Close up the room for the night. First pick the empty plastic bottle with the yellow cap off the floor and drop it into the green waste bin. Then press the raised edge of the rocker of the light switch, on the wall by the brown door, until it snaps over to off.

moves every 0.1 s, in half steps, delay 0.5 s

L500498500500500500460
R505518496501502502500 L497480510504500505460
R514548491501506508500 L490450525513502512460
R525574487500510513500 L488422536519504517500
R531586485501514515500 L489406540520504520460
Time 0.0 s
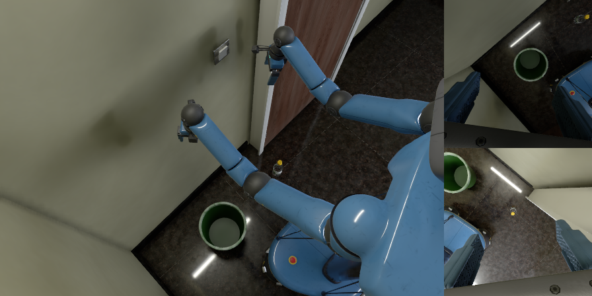C566 R538797467486599504494495600094e597769410 L461795390492599509599509493094e518768333

R534592483504516516500 L493400539521504522460
R536592482504516516500 L495396534520504520460
R538590482502518516500 L500396530520502518460
R540588481502520516500 L503396526521502518466
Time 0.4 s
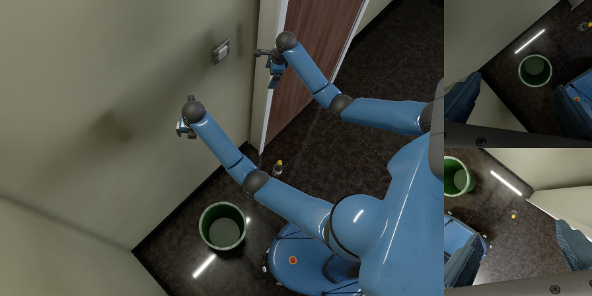C566 R540805465482598504497495600094e600773408 L460788394486598516599515493084e518767334

R544588480502520516500 L506396521521504518500
R546586479502522516500 L507394519520504518500
R549582478504524516500 L511396517517504517500
R553580476504524516500 L514396516516504515500
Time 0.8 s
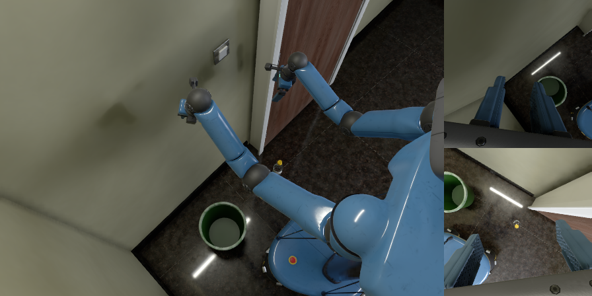C566 R547825462471595509510494599094e612786398 L458765402472591531595531494027e517763338

R554578474504526518500 L516394513518504515500
R558576472504528518500 L516394509518504515500
R561572469504528516500 L516394509518502515500
R563568468504530516500 L516394509516502513500
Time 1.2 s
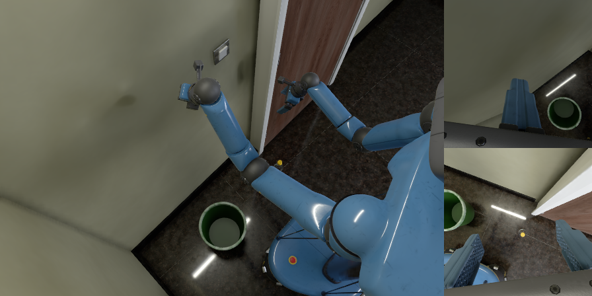C566 R558847457461590517530495595094e628796382 L460739407460579547589546498000e516756343

R559562470506528515500 L517394506516504513500
R554552474506526511500 L519394506516504513500
R537532480503518508500 L517396506515504512500
R516514492 L517394506514502510500
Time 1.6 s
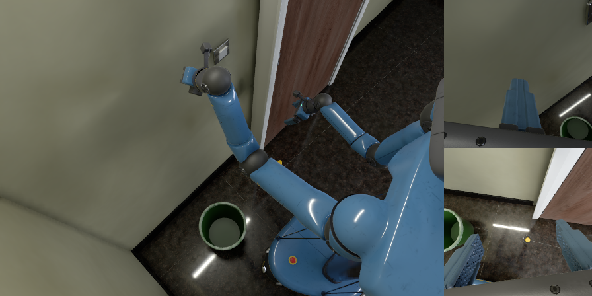C566 R570862452455585527547497588094e637800371 L463719410454569556584555502000e515750346

R502502499 L517400505514502510500
L515412505512502510500
L510440503507502506500
L504472500503502503500
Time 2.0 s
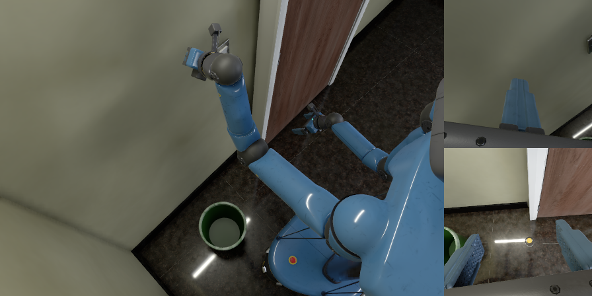C566 R582875445453579539564500577094e645800358 L467695411449556565578562507000e514739351

hold
hold
hold
hold
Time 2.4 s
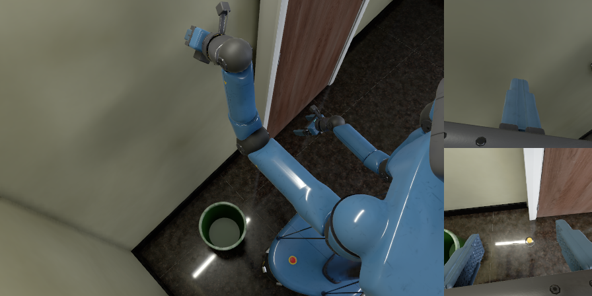C566 R583875445453579540565500576094e646800356 L471674412447546571573567512000e513726355

hold
R500504500 L500504500
R500512500e500514500 L500512500e500514500
R500522500e501526497 L499522498e500522500
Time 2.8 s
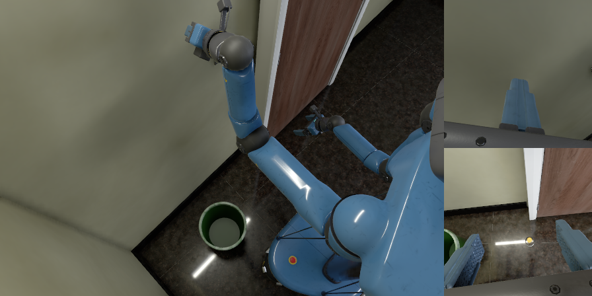C566 R583875445453579540565500576094e646800356 L471673412447545572573567512000e513724355

R500530500e501534497 L500530500e500530500
R500536500e502538499 L500536500e500536500
R500544500e500540500 L500544500e500544500
R500550500e499540503 L500550500e502550499
R500548500e499540503 L502548499e502548499
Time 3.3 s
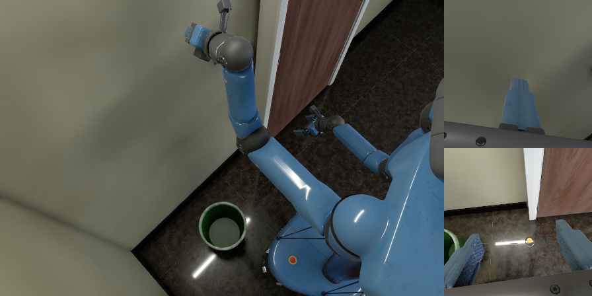C566 R583877445453579540565500576094e646803356 L471675412447545572573567512000e513727355

R500544500e500540500 L502544499e500544500
R500540500e500540500 L500540500e500540500
R500540500e500540500 L500540500e500540500
R500536500e501540497 L499538498e500538500
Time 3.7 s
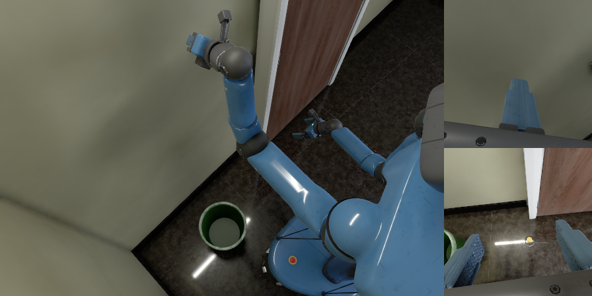C566 R583885445453579540565500576094e646810356 L471683412447545572573567512000e513734355

R500538500e501540497 L499538498e500538500
R502538499e501540497 L500538500e500538500
R500540500e500540500 L502540499e500540500
R500538500e500540500 L502538499e500538500
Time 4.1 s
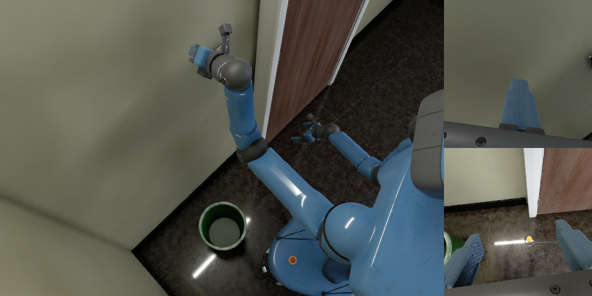C566 R583896445453579540565500576094e646819357 L471693412447545572573567512000e513744355

R500540500e500540500 L500540500e500540500
R500540500e502540499 L500540500e500540500
R500540500e500540500 L500540500e500540500
R500538500e502540499 L500538500e500538500
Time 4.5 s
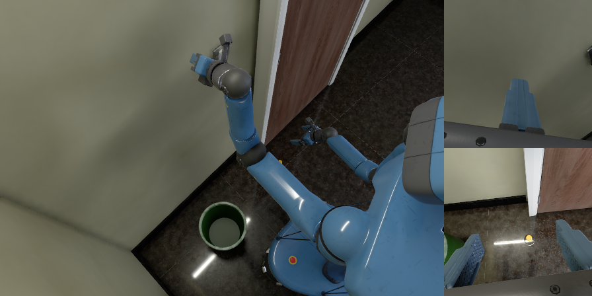C566 R583904445453579540565500576094e646828357 L471702412447545572573567512000e513753355

R500540500e502540499 L500540500e500540500
R500540500e500540500 L501540497e500540500
R500536500e501540497 L501538497e500538500
R500538500e501540497 L500540500e500540500
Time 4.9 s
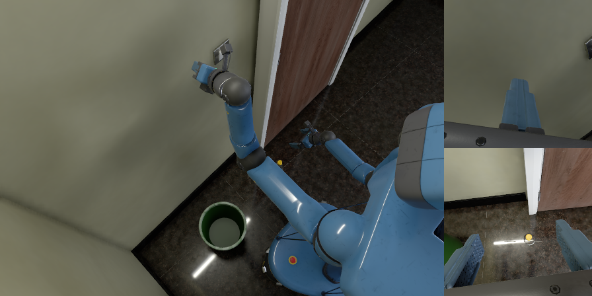C566 R583914445453579540565500576094e646837357 L471711412447545572573567512000e513762355

R502540499e502540499 L500540500e500540500
R500540500e500540500 L500540500e500540500
R500540500e500540500 L500538500e500538500
R500540500e500540500 L500538500e500538500
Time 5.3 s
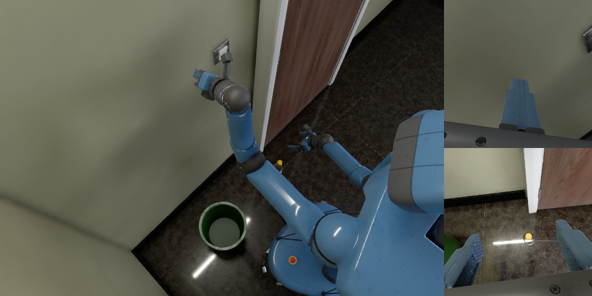C566 R583923445453579540565500576094e646846357 L471720412447545572573567512000e513771355

R500538500e502540499 L502538499e500538500
R500538500e501540497 L502538499e500538500
R499534498e503540497 L500534500e500534500
R500526500e502538495 L500526500e498526501
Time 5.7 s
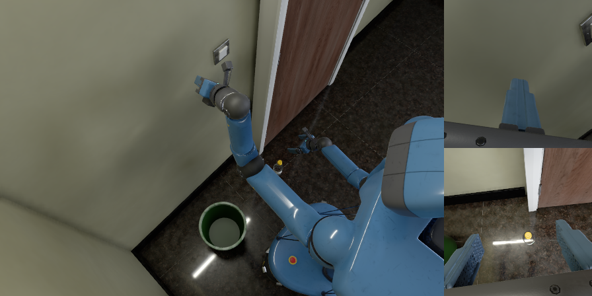C566 R583933445453579540565500576094e646857357 L471730412447545572573567512000e513782355

R502516499e503526497 L499516498
R502508499e501510497 L501508497
hold
hold
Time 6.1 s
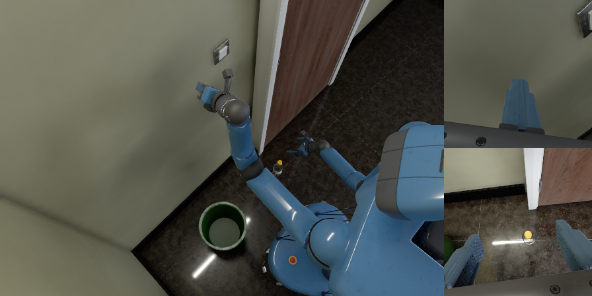C566 R583940445453579540565500576094e646864357 L471738412447545572573567512000e513789355

L500500500
hold
hold
R500504500 L500502500
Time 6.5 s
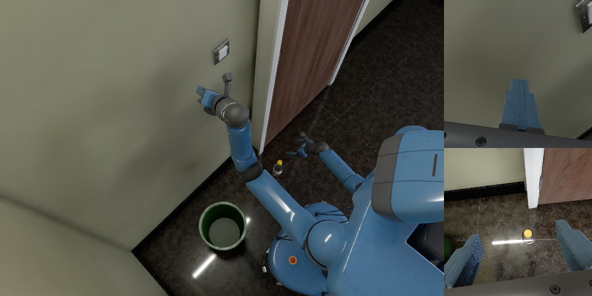C566 R583944445453579540565500576094e646870356 L471742412447545572573567512000e513793355

R499510498e500508500 L500508500e500508500
R499518498e501520497 L500518500e500518500
R500526500e501528497 L500526500e500526500
R500532500e500534500 L500532500e500532500
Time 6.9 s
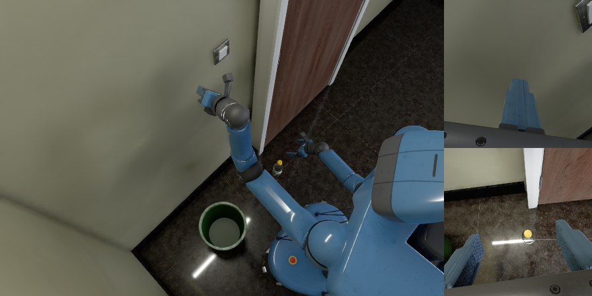C566 R583944445453579540565500576094e646870356 L471742412447545572573567512000e513793355

R500540500e500538500 L500540500e500540500
R500548500e499540503 L502548499e502548499
R500548500e499540503 L502548499e502548499
R500546500e500540500 L500546500e500546500
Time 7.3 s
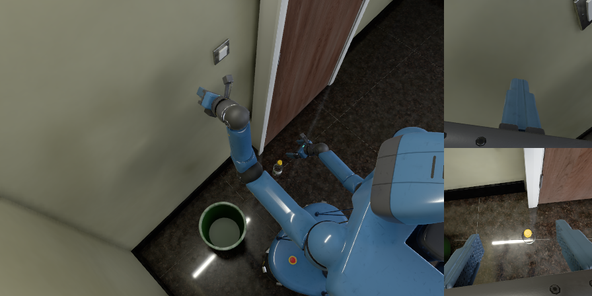C566 R583948445453579540565500576094e646872356 L471745412447545572573567512000e513795355

R500540500e500542500 L500542500e500542500
R500538500e501542497 L499540498e500540500
R500542500e500542500 L499542498e500542500
R500540500e500542500 L500540500e500540500
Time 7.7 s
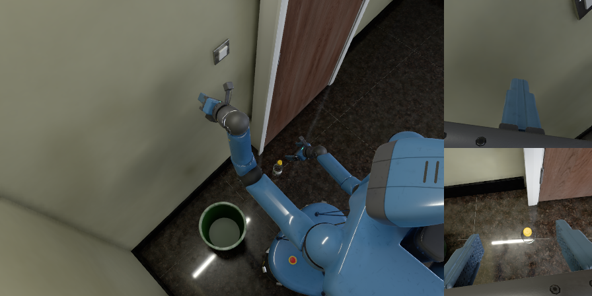C566 R583957445453579540565500576094e646880356 L471755412447545572573567512000e513804355

R500540500e500540500 L500540500e500540500
R502540499e500540500 L500540500e500540500
R500540500e500540500 L500542500e500542500
R500538500e500540500 L502540499e500540500
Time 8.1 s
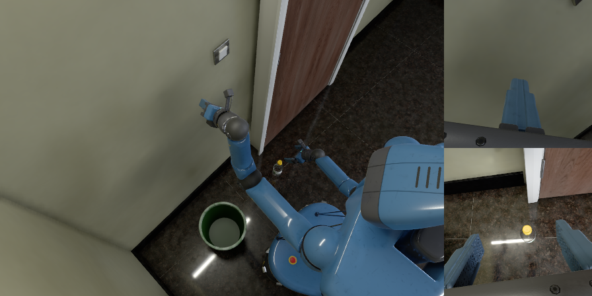C566 R583967445453579540565500576094e646889356 L471764412447545572573567512000e513814355

R500540500e500540500 L502540499e500540500
R500540500e500540500 L500538500e500538500
R500538500e500540500 L500536500e500536500
R500538500e500540500 L500538500e500538500
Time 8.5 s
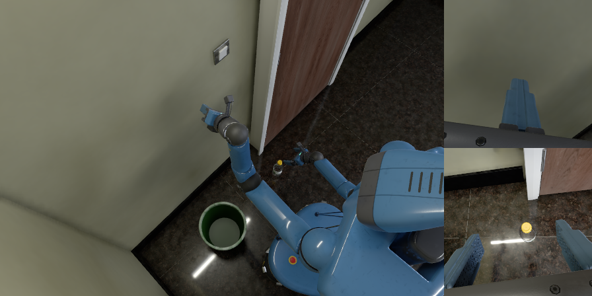C566 R583976445453579540565500576094e646898357 L471773412447545572573567512000e513823355

R500540500e500540500 L500542500e500542500
R500538500e502540499 L500538500e500538500
R500538500e502540499 L499538498e500538500
R500540500e500540500 L501540497e500540500
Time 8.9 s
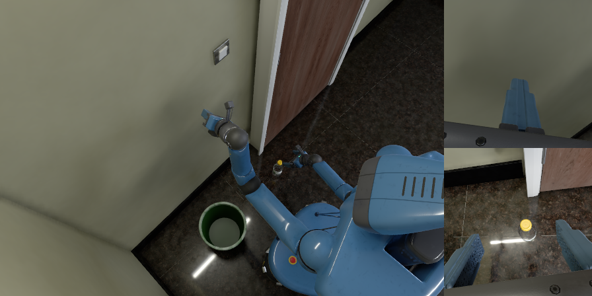C566 R583985445453579540565500576094e646907357 L471782412447545572573567512000e513833355

R500540500e500540500 L500540500e500540500
R500538500e500540500 L500538500e500538500
R500540500e500540500 L500540500e500540500
R500540500e500540500 L502540499e500540500
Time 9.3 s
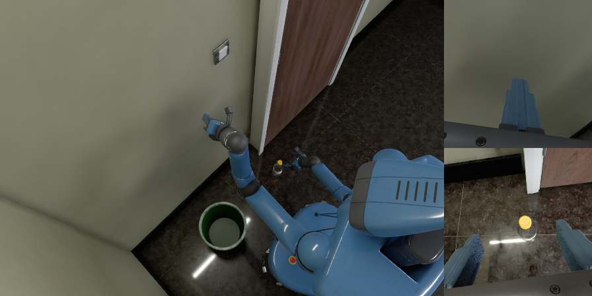C566 R583994445453579540565500576094e646916357 L471791412447545572573567512000e513841355

R500538500e501540497 L500538500e500538500
R500536500e501540497 L500534500e500536500
R502530499e502540495 L500530500e499530503
R500522500e502532495 L500522500e499524503
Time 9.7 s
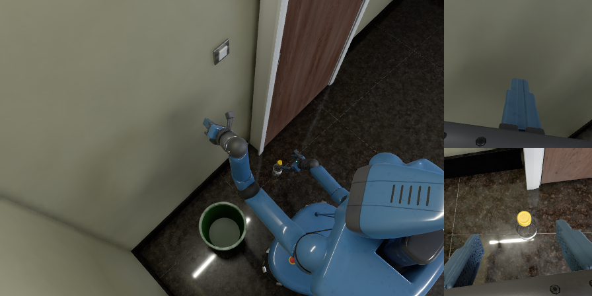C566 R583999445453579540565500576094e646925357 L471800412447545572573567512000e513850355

R500514500e501518497 L502514499
R500506500
hold
hold
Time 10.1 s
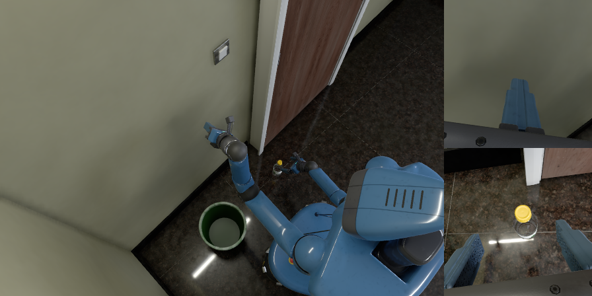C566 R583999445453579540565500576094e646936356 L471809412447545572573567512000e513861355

hold
hold
R490518512500502500468
R477538525
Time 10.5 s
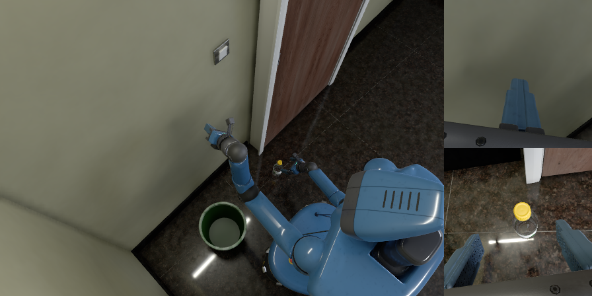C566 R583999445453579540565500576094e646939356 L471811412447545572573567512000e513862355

R470550534
R469556537500502500500
R470552534
R474544529
R479534523 L499500498
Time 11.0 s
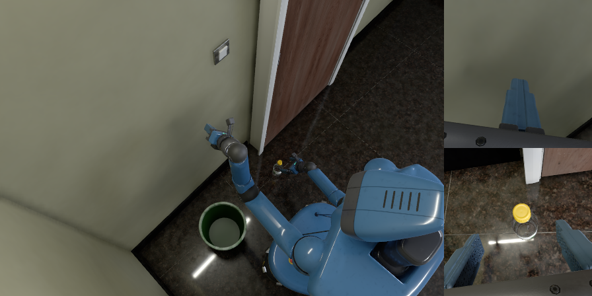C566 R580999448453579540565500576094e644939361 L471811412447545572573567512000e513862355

R483526517
R491516510
hold
hold
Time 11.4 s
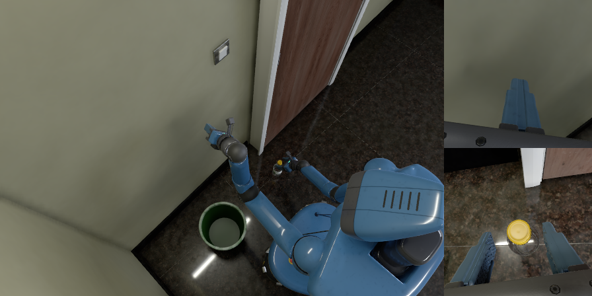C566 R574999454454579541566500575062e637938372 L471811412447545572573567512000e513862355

R499498498500500500466
hold
R500500500
hold
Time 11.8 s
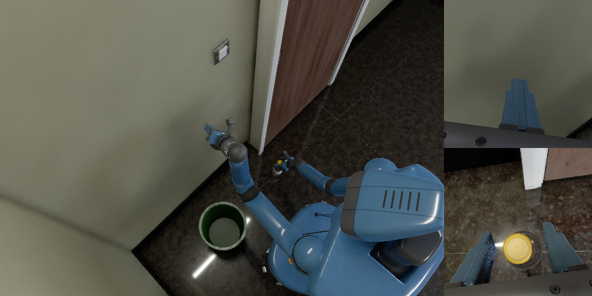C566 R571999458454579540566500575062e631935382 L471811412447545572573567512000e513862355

hold
hold
hold
hold
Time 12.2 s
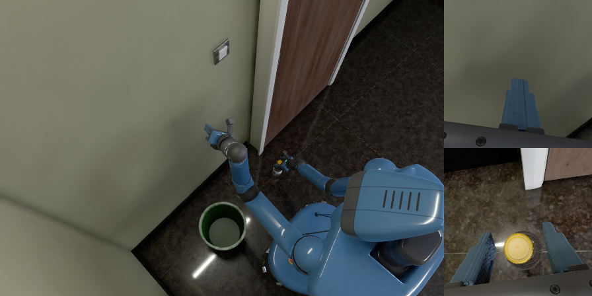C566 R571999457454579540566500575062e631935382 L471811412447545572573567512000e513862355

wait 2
R499470498
R497440497
R491416488500496500500
R481402477500492500500
R467404463501490502500
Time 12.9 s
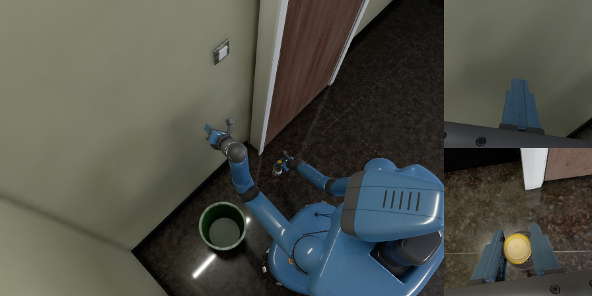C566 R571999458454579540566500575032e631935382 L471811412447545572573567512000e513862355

R457412452501486502500
R449420442501480502500
R442428436499478503500
R438432431499478503500
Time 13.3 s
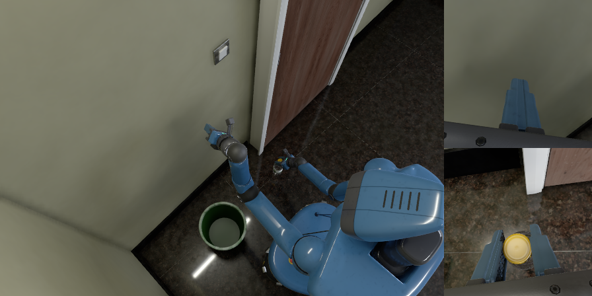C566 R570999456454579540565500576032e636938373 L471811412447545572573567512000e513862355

R438432431501478502500
R440432430499478503500
R441432432499478503500
R439432433499478503500
